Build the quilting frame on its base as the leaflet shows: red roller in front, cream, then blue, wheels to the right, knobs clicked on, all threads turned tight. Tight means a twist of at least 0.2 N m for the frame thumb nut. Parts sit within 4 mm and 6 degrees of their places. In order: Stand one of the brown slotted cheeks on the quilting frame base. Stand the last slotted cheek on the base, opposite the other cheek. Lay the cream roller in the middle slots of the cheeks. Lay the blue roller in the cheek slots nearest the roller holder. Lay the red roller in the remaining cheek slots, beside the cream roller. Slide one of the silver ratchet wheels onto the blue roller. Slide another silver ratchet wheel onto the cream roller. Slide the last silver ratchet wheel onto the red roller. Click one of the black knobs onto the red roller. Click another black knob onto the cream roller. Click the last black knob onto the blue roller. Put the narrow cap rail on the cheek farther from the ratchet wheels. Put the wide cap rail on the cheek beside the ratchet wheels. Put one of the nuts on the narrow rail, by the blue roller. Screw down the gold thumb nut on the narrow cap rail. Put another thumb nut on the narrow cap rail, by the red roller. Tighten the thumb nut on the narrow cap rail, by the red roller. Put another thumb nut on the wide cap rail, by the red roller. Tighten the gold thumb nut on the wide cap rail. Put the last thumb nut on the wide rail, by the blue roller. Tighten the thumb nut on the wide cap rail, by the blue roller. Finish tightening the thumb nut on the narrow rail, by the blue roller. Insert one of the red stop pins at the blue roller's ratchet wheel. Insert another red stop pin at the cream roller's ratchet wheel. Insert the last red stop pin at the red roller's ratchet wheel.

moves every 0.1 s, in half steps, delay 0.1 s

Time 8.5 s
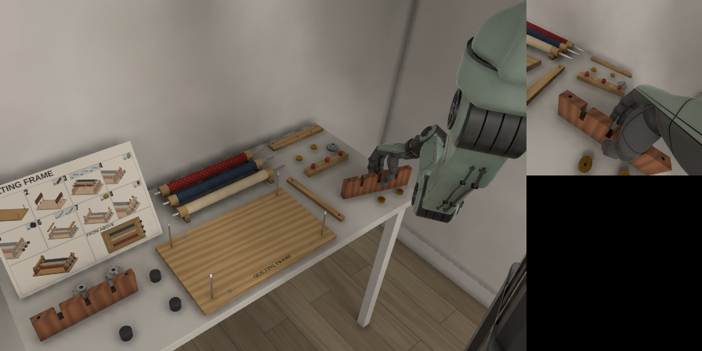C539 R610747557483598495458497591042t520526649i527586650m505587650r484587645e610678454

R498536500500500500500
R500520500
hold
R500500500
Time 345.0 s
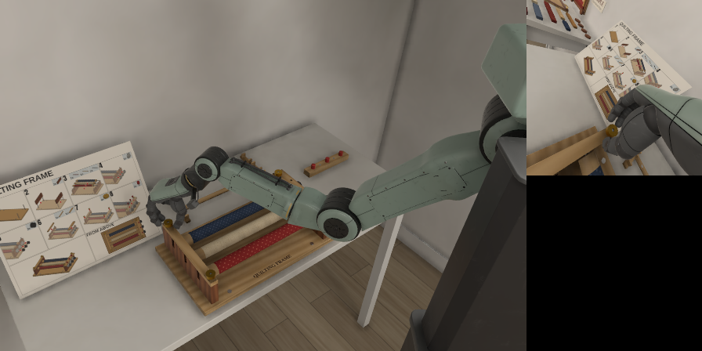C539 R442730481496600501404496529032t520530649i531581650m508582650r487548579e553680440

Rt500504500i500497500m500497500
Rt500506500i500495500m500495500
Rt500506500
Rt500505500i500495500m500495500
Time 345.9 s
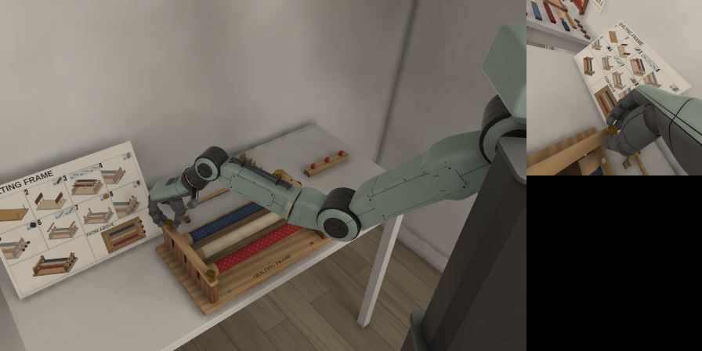C539 R442730481496600501405496529020t519535649i531573650m508575650r487548579e553680440

Rt504534487i498486495m499485493r500500496
R500498500500506500500i498486495
R500498500500520500500t507534486i497484494m500484492r500500497
R500498498500530500500t508537484i496483493m500482492r500500497
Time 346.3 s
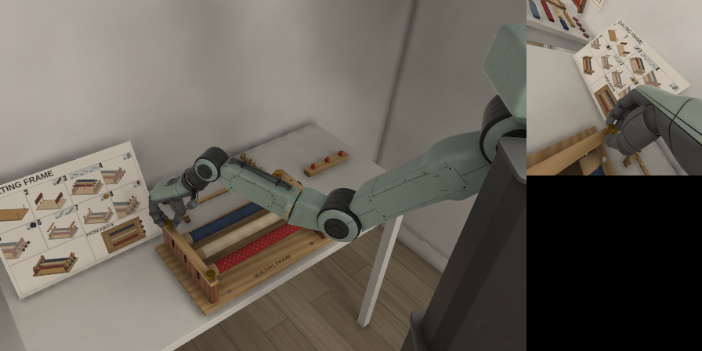C539 R442730481496600501406496533014t517540648i531572649m507574649r487548576e553680440

R500498498500534502500t509537483r500500497
R500498500500536502500t511537483r500501497
R502498500500536500500t514539483i497482493m498479490r500501497
R502496500500536500500
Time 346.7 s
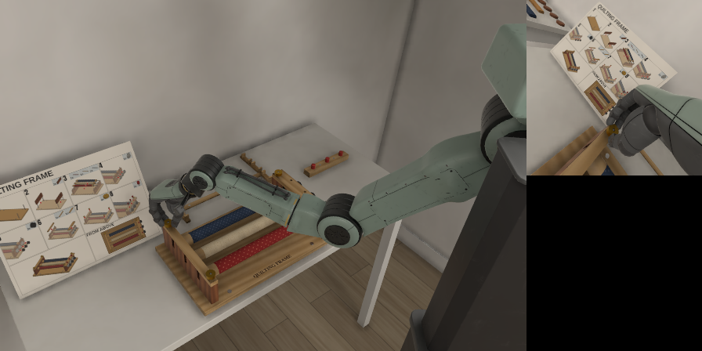C539 R442730481496600502417496555013t511541647i531571649m509575650r487549572e552681436

R502498502502536500500t517538483m498477489r500501497
R502498502502536500500
R504496502500536500500t520538483m497476489
R504496500500536498500t521538483r499502499
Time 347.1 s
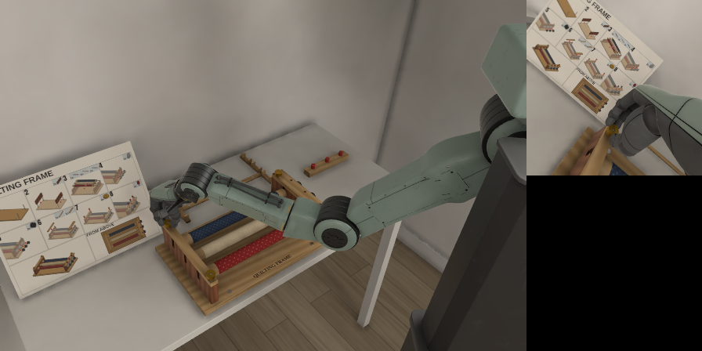C539 R442730481496600503436495577011t509542647i532569649m510576650r487550568e549679432

R504496500500536498500t522538483
R504496502500536500500t523538483i495483493
R500496498500536500500t522537483i494479491m502484492
R496496496500528500500i493475490m502489495
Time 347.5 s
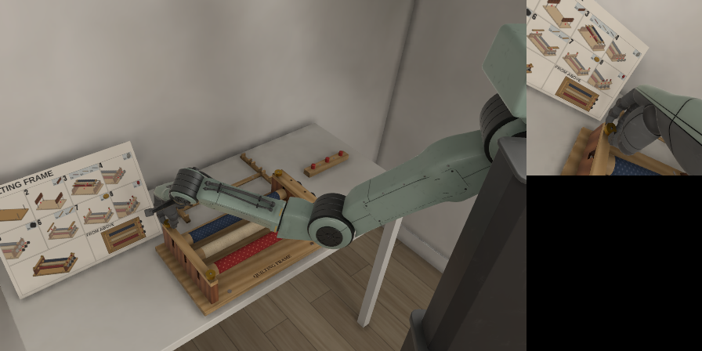C539 R443730482498600504456496590006t513543647i533574650m505564646r486552568e545677431

R494496498502514500500
Rt520535483i494474489m500497498
Ri496471488
R490496496498500500500
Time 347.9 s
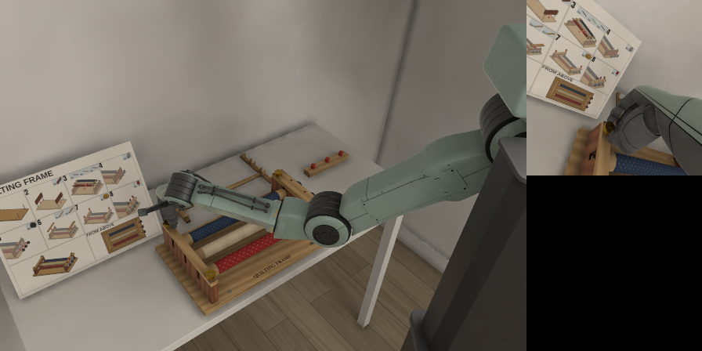C539 R444730482498600505465495593004t515544647i531577651m507558643r486552568e543675430

Rt518534484
R488496494
R488496496t511520493i498484495m500499500
Rt501502500i500498500m500499500
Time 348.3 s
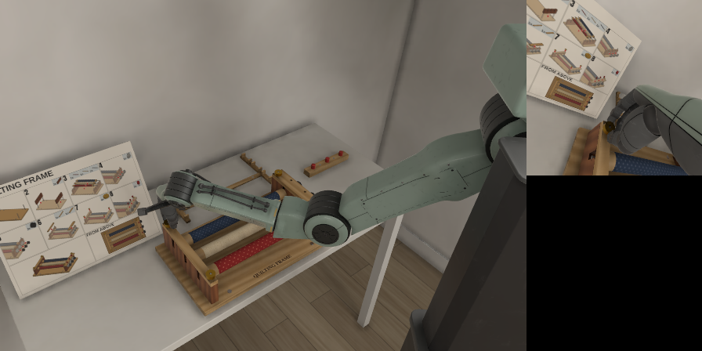C539 R444730482499600504465496594004t515544647i530577651m507558643r486552568e542674430

Rt500499500i501500500m500501500
Ri500501500
R490498494t502500499m500502500
Ri500501500m500503501
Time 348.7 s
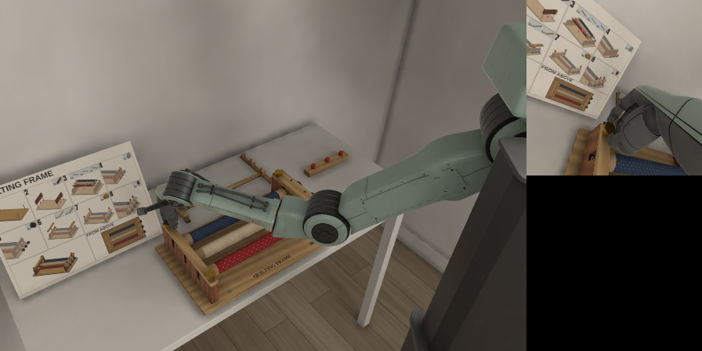C539 R443730482499600504465496594008t514541648i530579651m507558642r486552568e542674430

Rt502497499i500505499m500507501
Rt504492500i500507498m501518505r500498505
Rt506488501m502526507r501497508
Rt504492501i501502499m502531509r501497508
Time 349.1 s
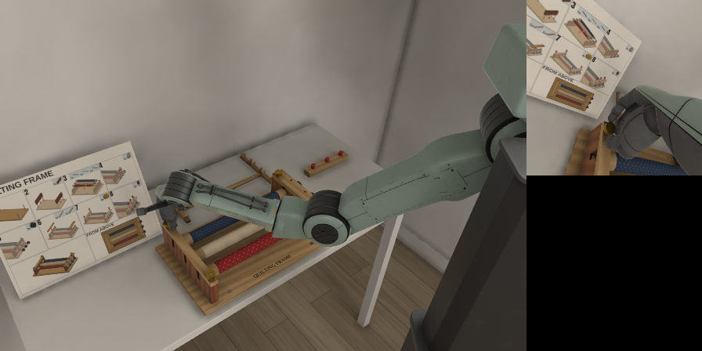C539 R443730481499600504465496594018t517536647i530584650m507563642r486551570e542674430

Rt502497501i501498500m503529508r500499506
Ri501497500m501510503r500499504
R500492500m500495500r500500503
R504472498m499490499
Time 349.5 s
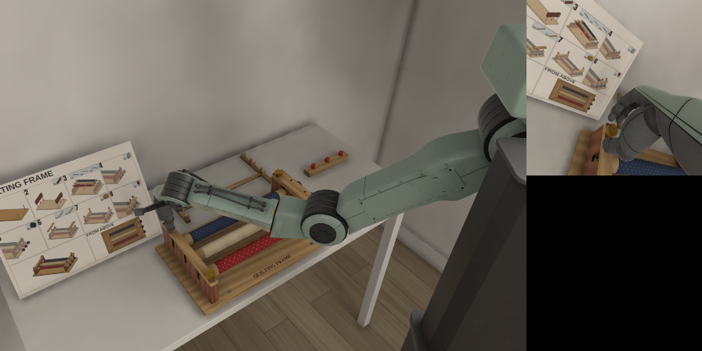C539 R442730481498600504465496593038t519530648i531583650m509592651r486548578e541674430

R502468498m499492499
R500482500
hold
hold
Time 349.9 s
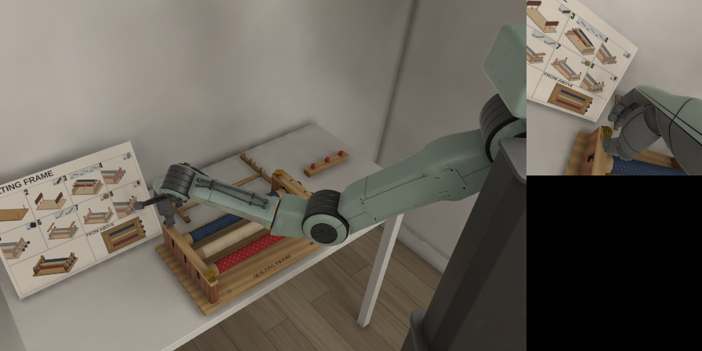C539 R442725481498600504465496593033t519530648i531582650m508582650r487549579e542674430

hold
Rt500499501i500501501m500499500
Rt500491502i498511503m499490494
Rt500476503i496526503m498478476
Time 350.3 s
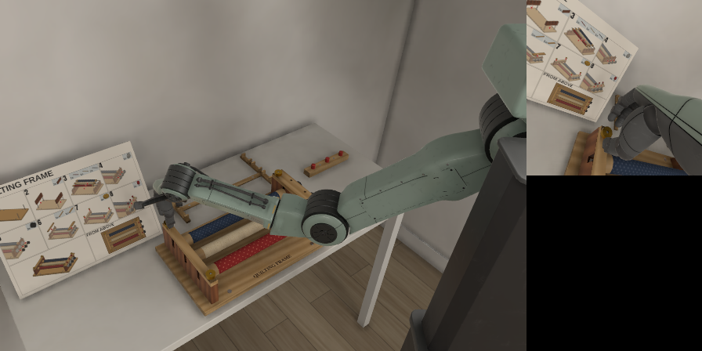C539 R442725481498600504465496593034t519530649i531583650m508581650r487549579e542674430

Rt500467500i492535499m499475458
Rt500467497i493529496m501482451
Rt500478496i493518496m501492469
Rm501498483
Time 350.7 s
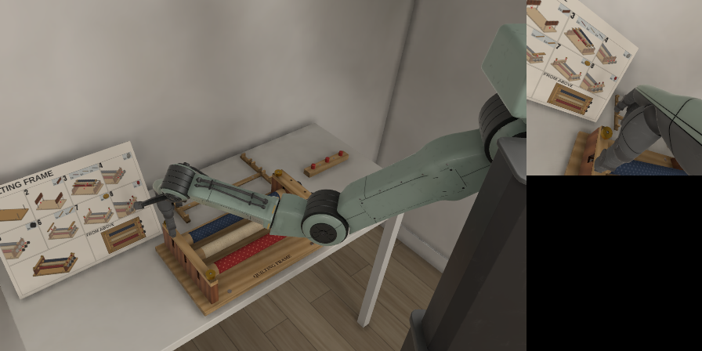C539 R442725481498600504465496593073t519494649i523620650m507553601r487549579e542674430

Ri497503499m501499493
hold
Rm500500498
hold
R506498504t500506501i500493502
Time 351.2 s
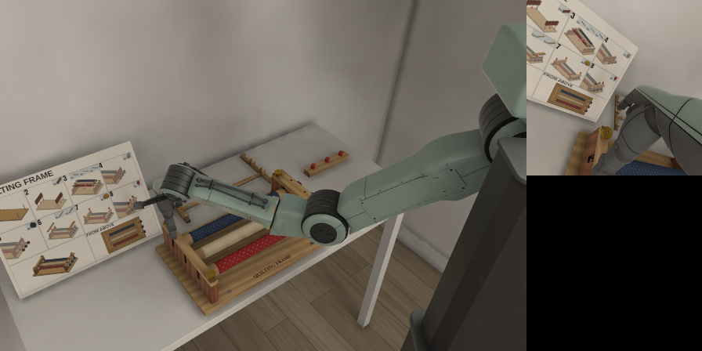C539 R442725481498600504465496593082t519487648i520625648m508552590r487549579e541674430

R523496519500502500500t500510501i500489502
R543496537500506500500t500512501i500487501
R562494552498506500500t500511500i500489500
R570490560498506500500t500511500i500490500
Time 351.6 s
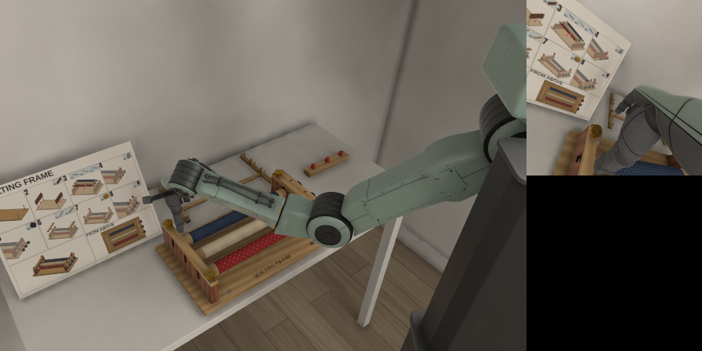C539 R449724486498600504467496594065t520498649i520612650m508552589r487549579e545676432

R576490565500508498500t500511500i500490500
R578490567500508498500t500511500i500489500
R578490567500508498500t500511500i500489500
R578490565500508498500t500510500i500489500
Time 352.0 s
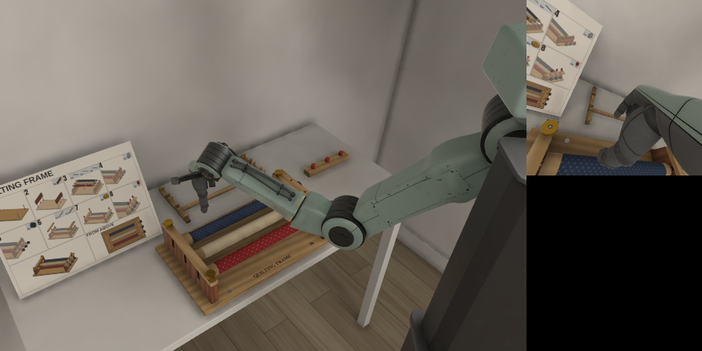C539 R468722503499600503473496596043t519513649i520598650m508552589r487549579e557684438

R578490565498508500500t500510500i500489500
R578494567500508500500t500509500i500489500
R578496567500508498500t500509500i500493500
R578498567500510498500t500509500i500494500
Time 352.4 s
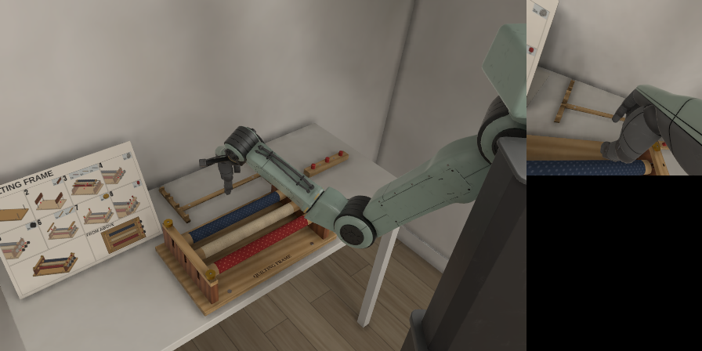C539 R483720516499600503478497597027t519523649i520586650m508552589r487549579e564687441

R578496567500510500500t500500499i500496499
R578500567500508498500t501511498i502485497m500500498r500500498
R578502567500508498500t500501500i500498500m500500501r500500501
R578506567500508500500t500503501m500500501r500500501
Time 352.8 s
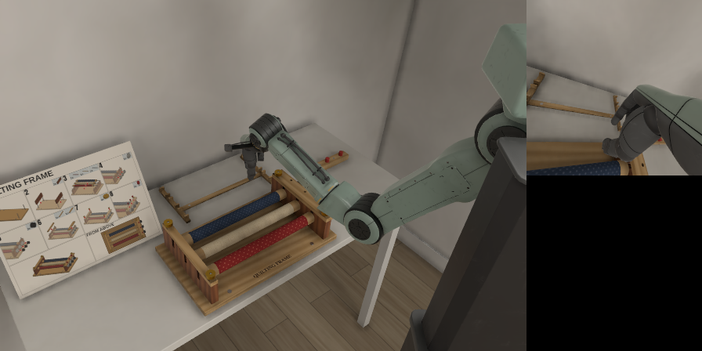C539 R503720533500600502485498599011t520533648i521575649m508552588r487549578e573689448

R578508567500508500500t500506499i500496499m500500499r500500499
R578508565500508500500t500500501i500502500m500501500r500500501
R578510565500508500500t500499500m500500501r500500501
R580512567500508498500m500500501r500500501
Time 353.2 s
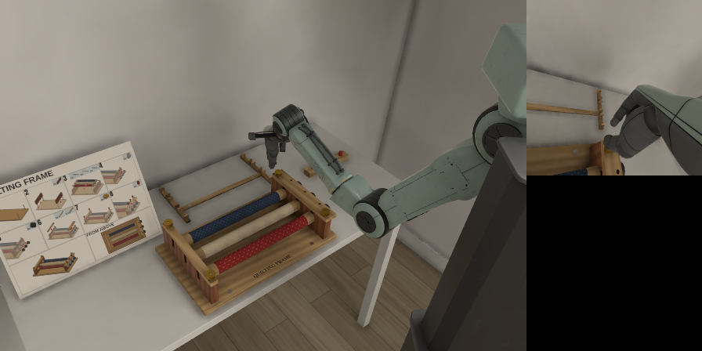C539 R518722546499600501490499600011t520534648i521577649m508553589r487549579e578689452

R578514567500508498500
R576516565500508500500
R578516565500508500500
R578516565500508500500
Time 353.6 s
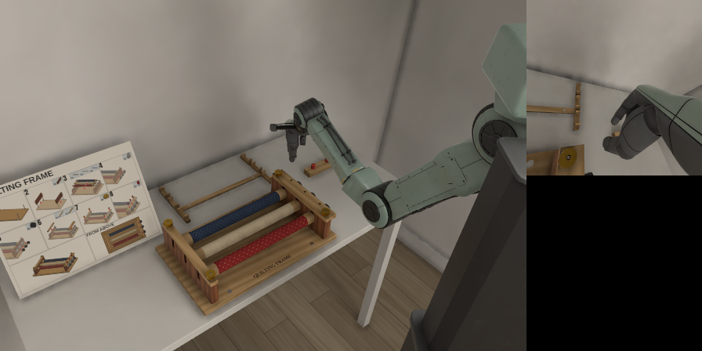C539 R535725561500600500496500600015t520532649i521580650m508553590r487549580e583688458

R578518565500508500500
R574524564502510500500
R564542554502510500500
R547556540500508500500
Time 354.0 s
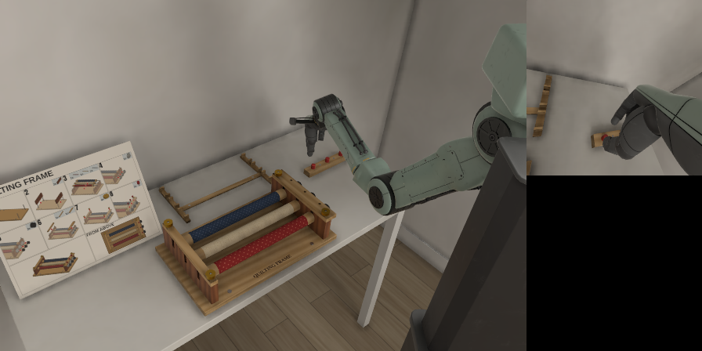C539 R553732577499600500504500600015t520532649i521580650m508553590r487549580e589684467

R525560521500506498500
R508550508502506498500
R500528500
hold
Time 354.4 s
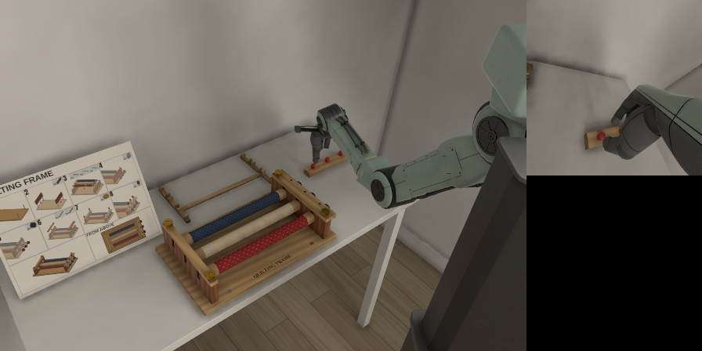C539 R557742580500600499508501600015t520532649i521580650m508553590r487549580e590683469

hold
hold
R500516500
R500534498
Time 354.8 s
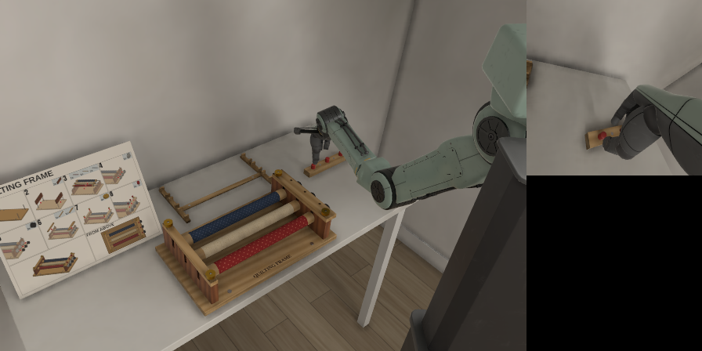C539 R557744580500600500508500600015t520532649i521580650m508553590r487549580e590683469

R498540498
R498536498
R500520500502500502500
R500506500
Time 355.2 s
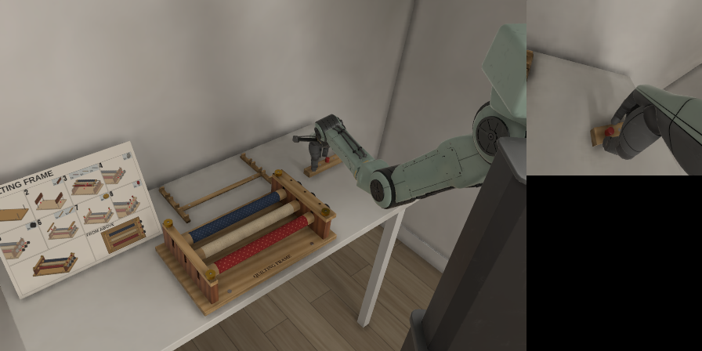C539 R556751580500600500508500600015t520532649i521580650m508553590r487549580e590683470

hold
hold
Rt500504500i500498500
Rt500505500i500497500
Rt500505500
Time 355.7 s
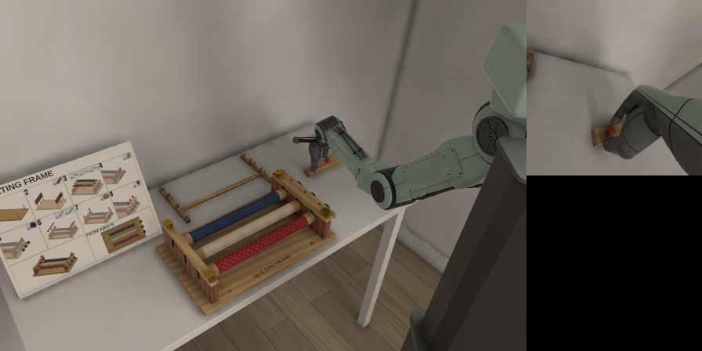C539 R556751580500600500508500600013t520533649i521579650m508552590r487549580e590683469

Rt500504500i500497500
Rt500504500i500497500
Rt500504500i500497500
Rt499504500i500496500
